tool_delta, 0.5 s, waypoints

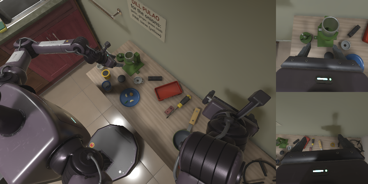R 224 471 141, 46 71 54, 76 0 -65, 110. L -225 820 565, 46 81 36, 62 0 -78, 76. Base. Camera 952, -10 92 39, 99 11 0

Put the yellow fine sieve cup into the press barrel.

R500500501 L396471470502498497500 B500500500
